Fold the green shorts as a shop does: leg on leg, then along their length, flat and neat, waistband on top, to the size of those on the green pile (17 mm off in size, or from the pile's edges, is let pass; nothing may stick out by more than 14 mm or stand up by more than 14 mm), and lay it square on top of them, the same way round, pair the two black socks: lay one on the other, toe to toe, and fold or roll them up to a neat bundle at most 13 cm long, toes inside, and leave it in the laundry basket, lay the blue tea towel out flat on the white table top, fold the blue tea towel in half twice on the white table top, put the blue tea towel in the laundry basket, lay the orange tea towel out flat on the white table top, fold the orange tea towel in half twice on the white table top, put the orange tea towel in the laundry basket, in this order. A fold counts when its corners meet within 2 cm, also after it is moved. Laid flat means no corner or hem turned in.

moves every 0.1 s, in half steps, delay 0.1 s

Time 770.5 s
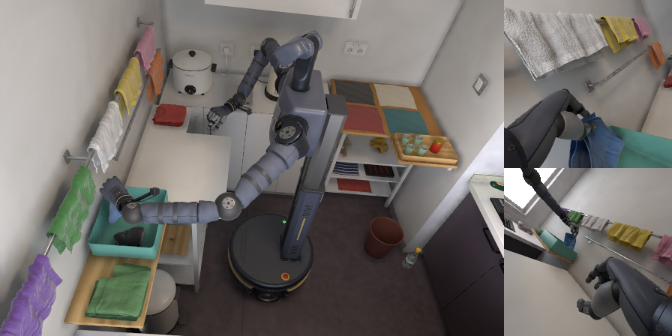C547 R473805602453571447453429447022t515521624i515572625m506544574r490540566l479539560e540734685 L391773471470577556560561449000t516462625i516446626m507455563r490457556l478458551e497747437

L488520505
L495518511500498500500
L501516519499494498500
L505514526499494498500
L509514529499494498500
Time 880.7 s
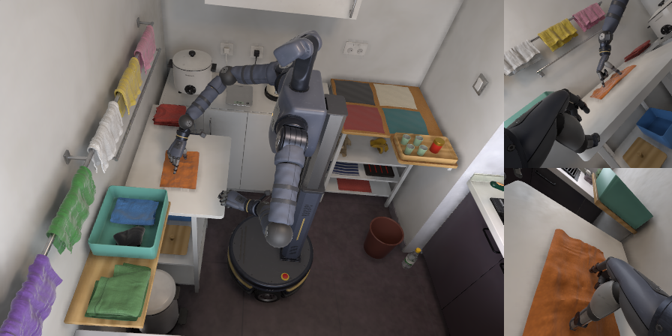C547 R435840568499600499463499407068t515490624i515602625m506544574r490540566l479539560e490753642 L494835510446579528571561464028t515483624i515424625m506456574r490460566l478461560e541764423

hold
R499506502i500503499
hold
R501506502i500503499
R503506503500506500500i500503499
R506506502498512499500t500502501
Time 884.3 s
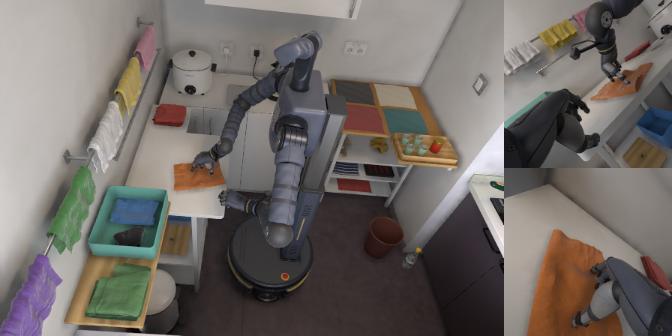C547 R465840557499600500403499523063t513493624i515599626m506544573r491540565l478540559e509784630 L494835510445579528571561464028t515483624i515424625m506456574r490460566l478461560e541764423

R532508488500522500500
R532508488500518500500
R532508490502516501500
R529506491502514501500
R525508492502510501500
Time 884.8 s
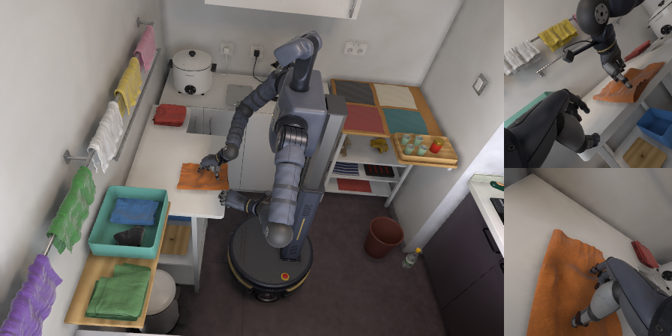C547 R472840554499600501408499540063t514494624i515600626m506544573r491540565l478540559e513789623 L494835510445579528571561464028t515483624i515424625m506456574r490460566l478461560e541764423

R518508495502508501500
R511508497
Rt501499500
hold
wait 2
R506508500
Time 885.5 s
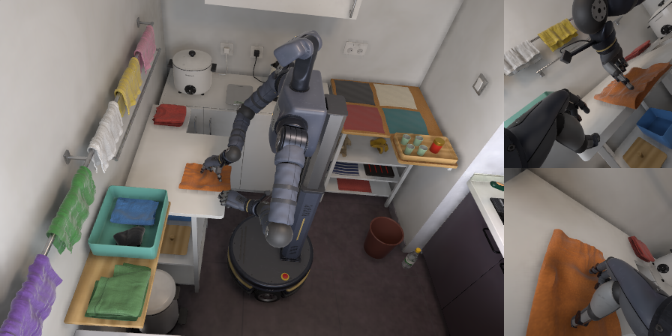C547 R475840553499600501410499544063t514494624i515600626m506544573r491540565l478540559e514791621 L494835510445579528571561464028t515483624i515424625m506456574r490460566l478461560e541764423

R510508501
R510506501
R510506501
R510506501
R510506501
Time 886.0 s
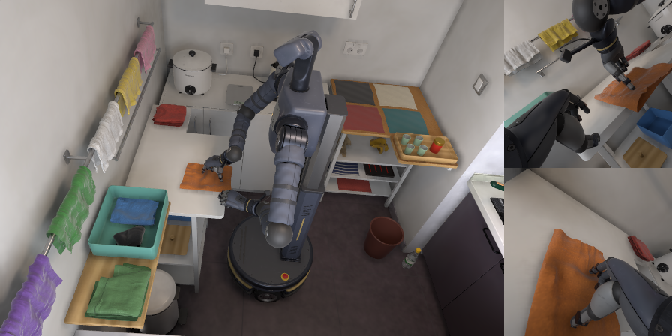C547 R477840553499600501410499544063t515493624i515599626m506544573r491540565l478540559e515791621 L494835510445579528571561464028t515483624i515424625m506456574r490460566l478461560e541764423

hold
R506506502
hold
hold
hold
R504496501499500502500
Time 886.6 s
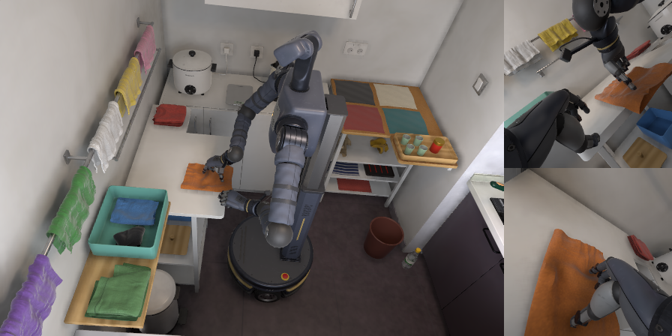C547 R477840553499600501410499544063t515493625i515599626m506544573r491540565l478540559e515791621 L494835510445579528571561464028t515483624i515424625m506456574r490460566l478461560e541764423

R504486501e493496504
R504480501e491494502
R502478501t500497499i500505498m500500502r500500501l500500501
R502486501
Rm500500501
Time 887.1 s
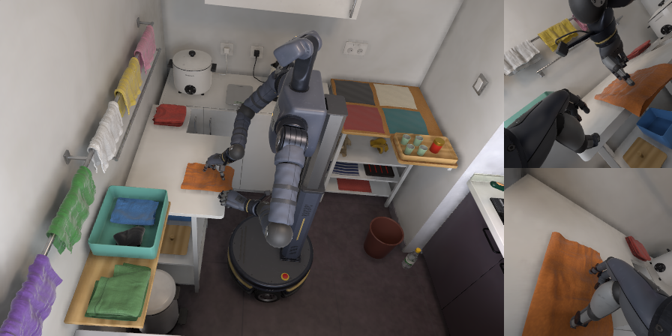C547 R478836553498600501410498544065t515492624i515599626m506544574r491540566l478539559e514790621 L494835510445579528571561464028t515483624i515424625m506456574r490460566l478461560e541764423

hold
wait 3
R503496505501496502500t500512501i500495500 L499500502t500506500i499494500
R509492511500490506500t500515501i500491500 L500500506
R514490518502484509500t500514500 L501500511499500502500i500495500
R518488524503480511500t500511500 L503500513
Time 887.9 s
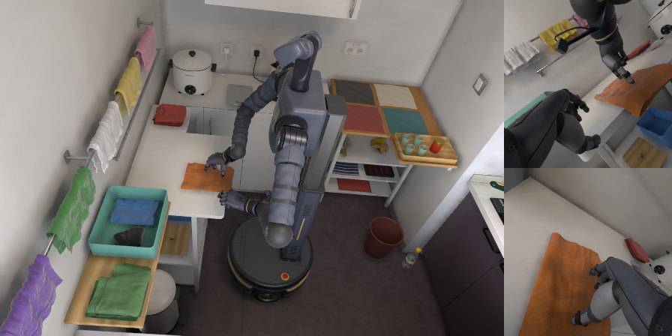C547 R479835554496600501409496541054t515500625i515593627m506544574r491540566l478539559e514790623 L494835510446579528571561464034t515487624i515419625m506456574r490460566l478461560e541764423

R522488527503476513500t500505500i500494499 L502500515
R522492525502474515500t500503500i500500499 L502500517
R523494523502474515500t501509499i501493500m500500498r500500499l501500499 L502500517
R523494523503476513500t500502500i500496500m499500500r499500500l501500500e504480547 L503500518
R523496523503476513500t500505500i500492500m500500499r500500499e502478546 L503500518
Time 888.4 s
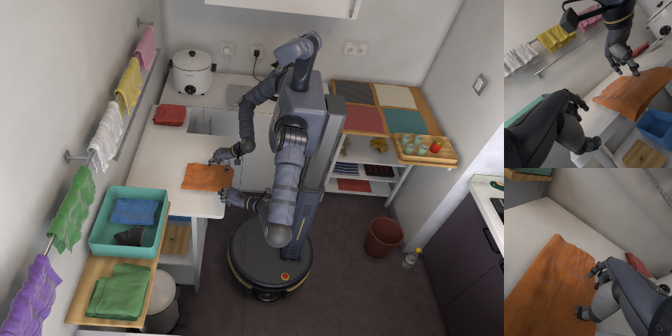C547 R484832560484599501403484520039t515511624i515587625m506544574r491540566l478539559e516787636 L494835514445579527570562464037t515489624i515418625m506456574r490460566l478461560e541767425

R523498521503474513500t500497501i500499500m500500501r500500501 L503500518
R526500520503474513500t500498500 L503500519
R524500519502474515500 L505500520
R524500517502476515500 L505502520
R524502517500476515500 L505502520
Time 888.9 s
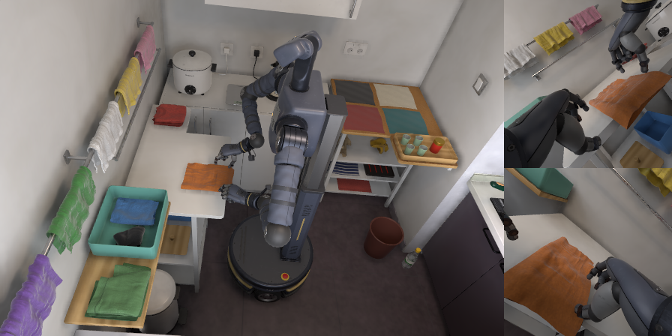C547 R490831566471596498404471497036t515512624i515582626m506544574r490540566l479539559e518781647 L495835519445579528570562464037t515489624i515418625m506456574r490460566l478461560e541771428

R527504516497480518500e514482533 L508502523501500502500
R529508516496482522500 L512504524503500505500
R533512515494484523500 L517506528
R536516514494484523500 L521506529501500502500
R534518513494484523500 L524506527503500505500
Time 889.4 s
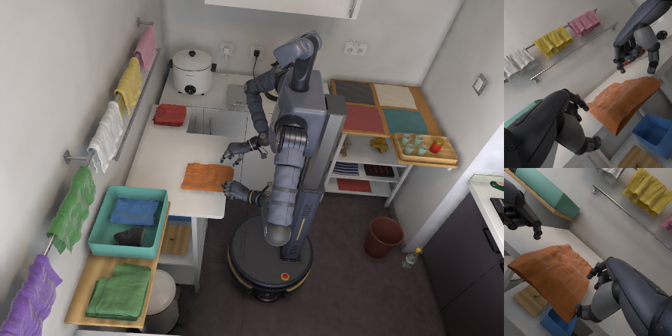C547 R497833569456589489413454481037t515511624i515582626m506544574r490540566l479539559e523778655 L497836525443577529569564465037t515489624i515418625m506456574r490460566l478461560e543776432

R532520511494484523500 L522508525
R525522509494484523500 L516510523501500502500
R517524507494484523500 L512510518503500505500
R509526505491490525500e524516496 L508516510507500512500
R506528502491494526500 L504524507509500519500
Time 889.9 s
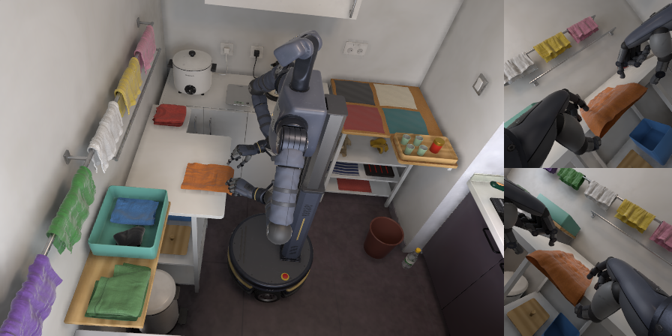C547 R503838572440577476429436472037t515511624i515582626m506544574r490540566l479539559e528778658 L502838532440574530566567466037t515489624i515418625m506456574r490460566l478461560e545782437

R504532499491498526500 L503530505513500522500
R501532496489500526500 L501532502512500524500
R498528493489500526500 L499528504513500527500
R492522492489500526500 L494522507513500527500
R482514491489500524500 L483514510511500522500
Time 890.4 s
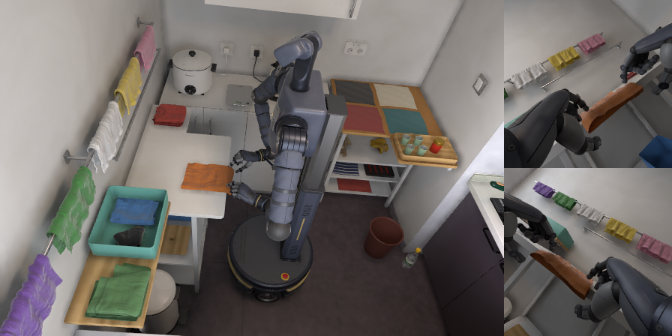C547 R504845571424557468448418478037t515511624i515582626m506544574r490540566l479539559e533787650 L502845534426557537550582474037t515489624i515418625m506456574r490460566l478461560e546789446

R474508491493500519500 L474508512510500517500
R471502492494500513500 L472502511507500512500
R477498494 L479500509502500507500
R487498496499502502500 L489500503501500502500
L496500501
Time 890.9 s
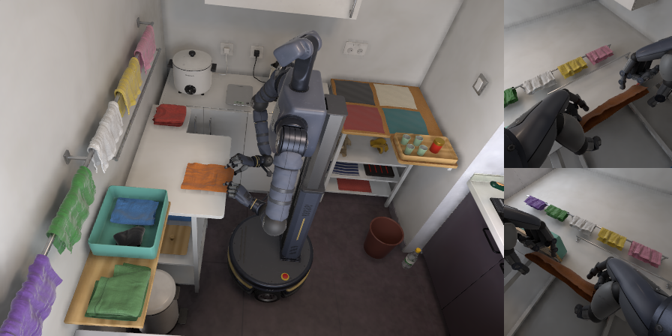C547 R498846569417542464461409484037t515511624i515582626m506544574r490540566l479539559e533791643 L496846536419542541538591481037t515489624i515418625m506456574r490460566l478461560e543794454

hold
hold
R502500501t500504500i500496500 L501500498498500499500t500494500i500504500
R503500503502498501500t500505500i500495500 L502498499i500505500
R504498501t500505500 L505496497t500494500i500505500
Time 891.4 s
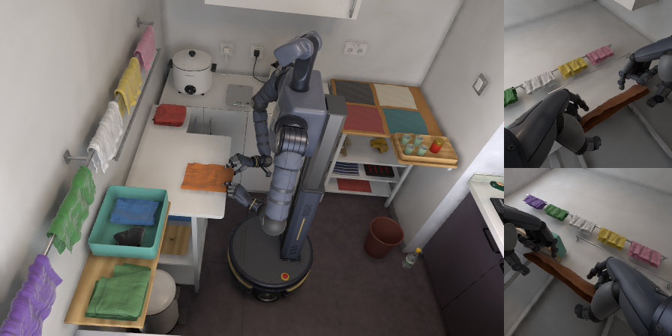C547 R497846569416542465461409484036t515512624i515582626m506544574r490540566l479539559e533791643 L496846536419542541537591481035t515487624i515418625m506456574r490460566l478461560e543794454

R504496501t500504500i500495500 L505496497t500496500i500505500
R506494502t500504500i500495500 L507494498t500497500i500504500
R508492502i500495500 L506492500t500497500i500505500
R508492500t500504500i500495500 L506492500501500498500t500496500i500504500
R506494500501500498500t500504500i500495500 L506494500499500498500t500496500i500504500
